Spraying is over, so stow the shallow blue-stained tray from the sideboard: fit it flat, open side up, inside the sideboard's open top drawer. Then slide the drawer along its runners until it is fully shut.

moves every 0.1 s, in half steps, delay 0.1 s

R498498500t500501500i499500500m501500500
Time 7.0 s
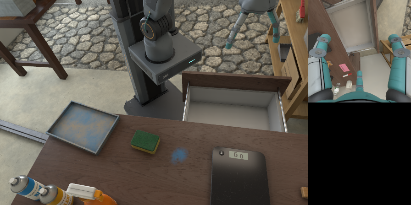C552 R564605394500600500584500554142t500418647i571541647m429541647e508541449

R492502498500504500500t500512500i490494500m510494500
R480506499500510498500
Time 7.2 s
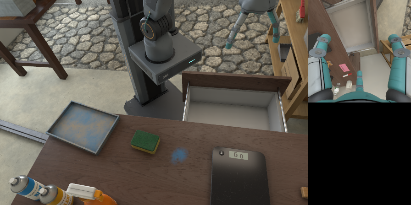C552 R563605394500600500584500554141t500422647i568539647m432539647e508541449

R458512496500520498500t500510499i491495499m509495499
R436518496500528498500t500507499i491495499m509495499
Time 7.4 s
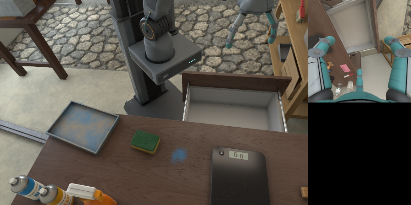C552 R561606394501600500587499550124t500430647i560535647m440535647e506541450

R420524494500536498500t500506500i490495500m510495500
R409528493500542496500t500505500i490494500m510494500
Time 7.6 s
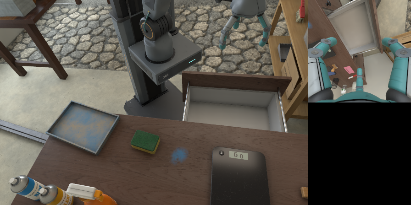C552 R554608393501600500591499541112t500435646i555532646m445532646e502540453

R405530493500546496500t500506500i489494500m511494500
R403530493500546496500t500507500i490494500m510494500
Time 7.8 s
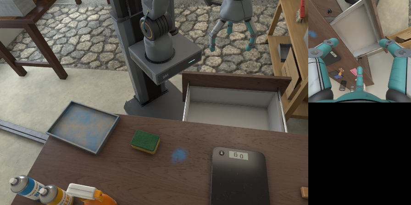C552 R546611393503600500596497528101t500438647i549528647m451528647e498539455

R403532493500546496500t500508500i490494500m510494500
R403532493500546496500t500508500i490494500m510494500
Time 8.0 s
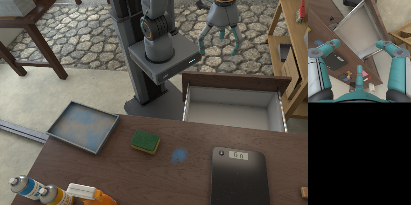C552 R538613392504600499599496515088t500443647i543525647m457525647e494538458

R403532493500546498500t500509500i490494500m510494500
R403532491500546498500t500509500i490494500m510494500
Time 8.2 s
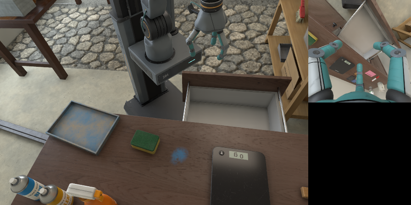C552 R530616391505600499600495501075t500448647i537521647m463521647e492537461

R403532491500546498500t500511500i490494500m510494500
R403532493500546496500t500512500i490494500m510494500
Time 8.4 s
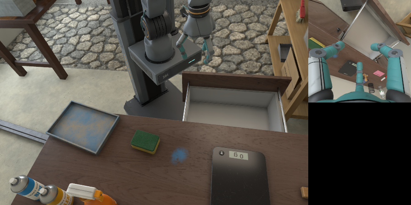C552 R521619391506600498599494487062t500454647i531518647m469518647e490537463

R403532493500546498500t500512500i490494500m511494500
R403534493500546498500t500512500i495497500m505497500
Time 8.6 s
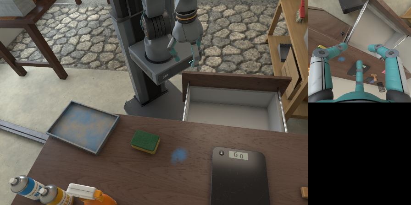C552 R513622390507600497596492473048t500462647i525514647m475514647e488537464

R403534493500546498500t500512500i495497500m505497500
R403534493500546498500t500506500i499499500m501499500
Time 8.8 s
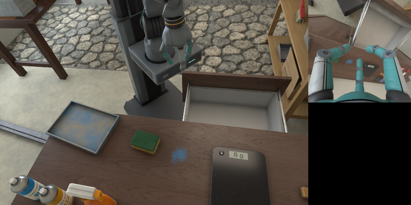C552 R505625390508600496591491460039t500469647i522513647m478513647e488537465

R403534493498546498500t500506498i488493496m512493496
R405534491498546498500t500505500i499499500m501500500
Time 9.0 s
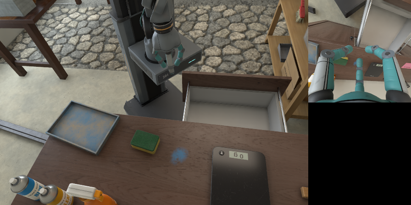C552 R496628389508600495585490448032t500473646i520511646m481511646e487537465

R405534493498546498500t500507498i492495496m508495496
R405534493498546498500t500514495i486492492m514492492
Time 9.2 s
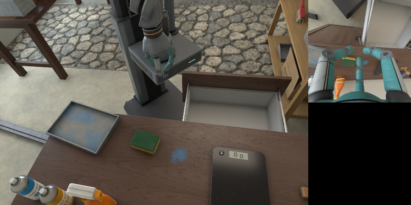C552 R488631388508599493577489437025t500477646i517509645m484510645e487537464

R405536493496546500500t500500501i504502502m496502502
R407534493496546500500i508505504m491505504
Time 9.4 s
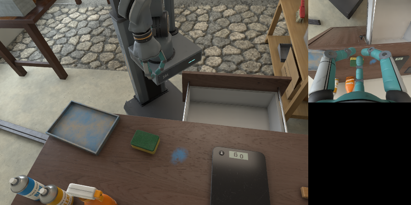C552 R480634388508599491567488427009t500484643i509505642m491505642e486537463

R409536493496546500500
R409534493496546500500
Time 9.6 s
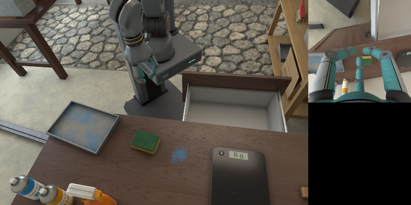C552 R472638387507599489556487418027t500478646i518510646m481511646e484537461

R407536493496546500500
R407536493496546500500
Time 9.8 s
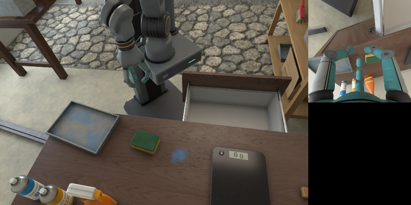C552 R464641386506599487545486412030t500477647i519511646m480511647e482538458

R407536493496546500500
R409536493496546502500
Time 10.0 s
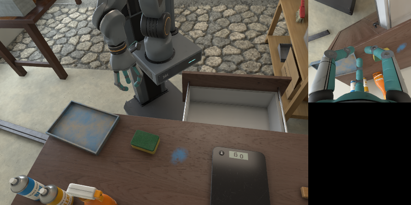C552 R456644386504599485532485406030t500477647i520511646m480512647e480538455

R409536493496546502500
R409536493496546500500
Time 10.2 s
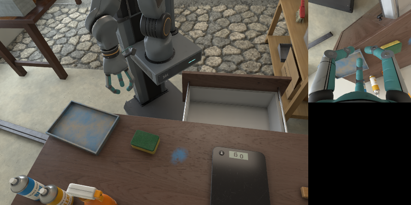C552 R448647385502599484519484403030t500477647i520511647m480512647e477539451

R407536493496546500500
R407536493496546500500
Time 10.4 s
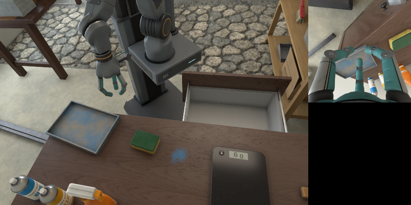C552 R440650384500598482505482402030t500477647i520511647m480512647e473540448

R409538493496546500500
R409538493496546500500
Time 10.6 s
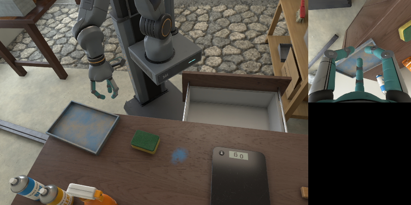C552 R432654384498598482491482402030t500477647i520511647m480512647e468542445

R411536493496544500500
R416534495496542500500
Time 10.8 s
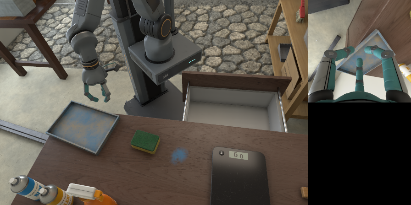C552 R424657383496598481478481404030t500477647i520511647m480512647e464544441

R430528496498536500500
R448522497498528502500
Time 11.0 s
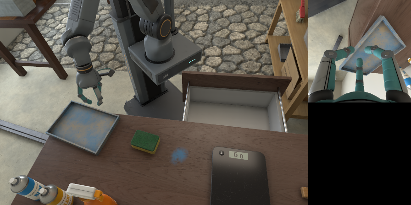C552 R417660383494598481467480408030t500477647i520511647m480512647e459546439

R470514498
R486506499498508502500
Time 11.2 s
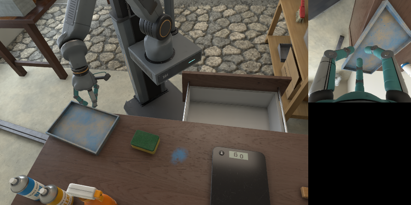C552 R413662383492598481461479410030t500477647i520511647m480512647e457547438

hold
hold
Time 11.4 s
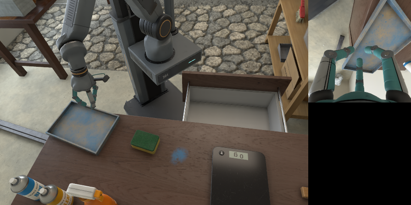C552 R412662382492598481460479411030t500477647i520511647m480512647e457547437

hold
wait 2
R502498500
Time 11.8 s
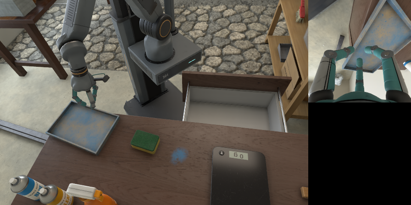C552 R413662382491598480460479411030t500477647i520511647m480512647e457547437

R502496500
hold
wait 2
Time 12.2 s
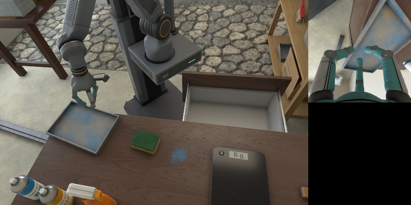C552 R413662382491598480460479411030t500477647i520511647m480512647e457547438

R502516496
R504532494
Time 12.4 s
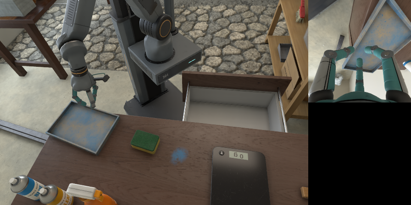C552 R413662382491598480460479411030t500477647i520511647m480512647e457547437

R504548494
R504552498
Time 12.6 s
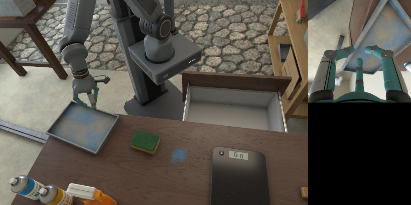C552 R413666382491598481460479411030t500477647i520511647m480512647e455549435

R502544500
R502532500
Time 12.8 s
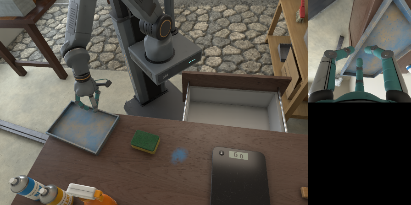C552 R413671382492598481460479411030t500477647i520511647m480512647e453551433

R500516500500500500500
hold
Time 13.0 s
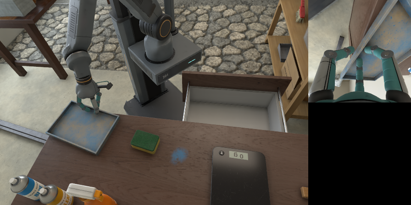C552 R413673382492598481460479411030t500477647i520511647m480512647e453551432

hold
Ri501500500
hold
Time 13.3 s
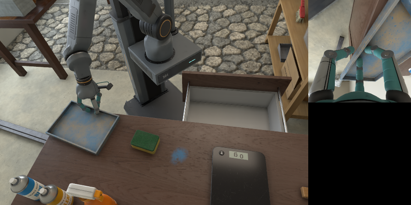C552 R413673382492598481460479411031t500477647i520512646m480512646e452551432

Rt500505500i496498500m504498500
hold
Rt500505500m504497500
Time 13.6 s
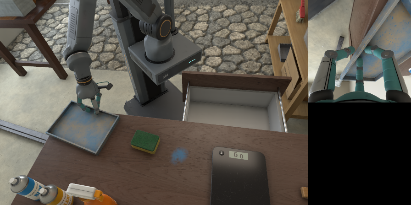C552 R413673382492598481460479411025t500480647i518511647m482511647e453551432

Rt500505500i496497500m504497500
Rt500505500i496497500m504497500
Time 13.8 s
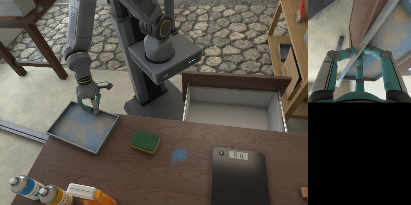C552 R413673382492598481460479411021t500483647i516510647m483510647e453551432

Rt500505500i496497500m505497500
Rt500501500i495497500m505497500
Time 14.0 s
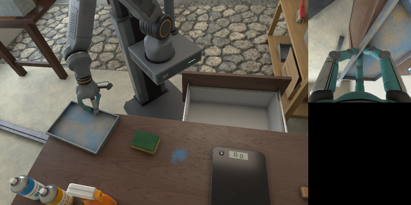C552 R413672382491598481460479411016t500485647i514508647m485509647e453551432

Ri495497500m505497500
Ri495497499m505496499
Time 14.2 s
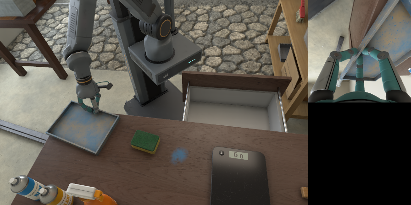C552 R413672382491598481460479411013t500485647i512507647m488508647e453551432

Ri495497499m505496499
Ri495497499m505496499
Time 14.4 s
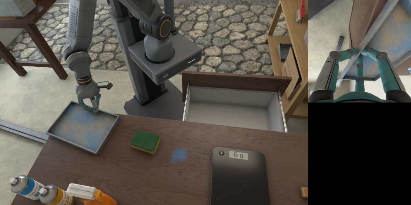C552 R413672382491598481460479411009t500485647i509506647m490506647e453551432

Ri496497500m504497500
Ri496497500m504497500
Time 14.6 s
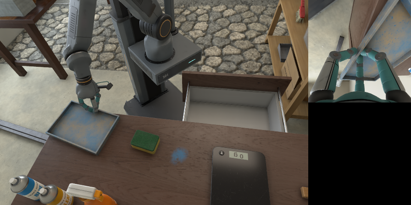C552 R413672382491598480460479411007t500484647i508505647m492505647e453551432

Ri496497500m504497500
R502504500t500512495i488492492m512492492
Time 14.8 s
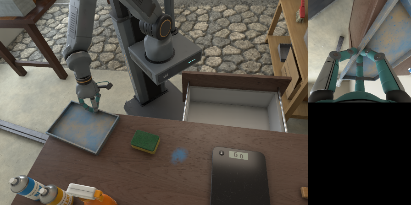C552 R413672382491598480460479411006t500484647i507505648m493505648e453551432

Rt500522488i476486480m524486480
R502502500t500528482i469482470m531482470
